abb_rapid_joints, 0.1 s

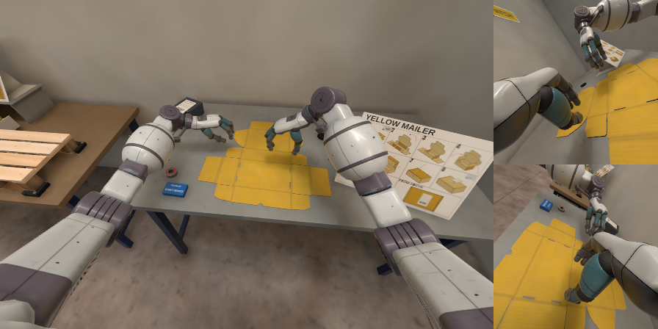R joints 55 22 -26 89 61 -89 -41, 734 -107 937, -2 -3 -100, 31 95 -3, 75, tips 21 10 153, 30 105 155, 6 106 154. L joints 58 24 -25 59 102 -70 -80, 834 140 896, 14 -53 -83, -21 81 -55, 18, tips 21 -39 153, 30 -77 155, 6 -77 155. Torso joints 525. Base. Head 3 49. Camera 159 5 1497, 65 4 -76, 6 -100 0
T_ROB_R: MoveAbsJ [54.5,22.2,-25.6,89.0,61.2,-89.4,-40.9], vmax, fine, tool0;
T_ROB_R: g_MoveTo 74.8;
T_ROB_R: Set_thumb [21.3,10.5,153.4];
T_ROB_R: Set_index [29.6,105.4,154.7];
T_ROB_R: Set_middle [5.9,105.9,154.5];
T_ROB_L: MoveAbsJ [57.7,23.8,-25.2,58.7,102.1,-70.4,-79.8], vmax, fine, tool0;
T_ROB_L: g_MoveTo 17.6;
T_ROB_L: Set_thumb [21.5,-38.9,153.2];
T_ROB_L: Set_index [29.8,-76.6,154.8];
T_ROB_L: Set_middle [5.9,-77.2,154.6];
Set_torso [525.1];
Set_base [0.0,0.0,0.0];
Set_head [3.5,49.2];

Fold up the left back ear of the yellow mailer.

T_ROB_R: MoveAbsJ [54.0,20.2,-27.3,84.8,61.0,-86.6,-45.4], vmax, fine, tool0;
T_ROB_R: g_MoveTo 75.3;
T_ROB_R: Set_index [29.5,105.6,154.7];
T_ROB_R: Set_middle [5.9,106.1,154.5];
T_ROB_L: MoveAbsJ [57.8,23.9,-25.3,58.9,101.9,-70.3,-79.5], vmax, fine, tool0;
T_ROB_L: g_MoveTo 18.0;
T_ROB_L: Set_thumb [21.6,-38.5,153.3];
T_ROB_L: Set_index [29.8,-76.9,154.9];
T_ROB_L: Set_middle [5.9,-77.2,154.9];
Set_base [-0.1,0.2,0.0];
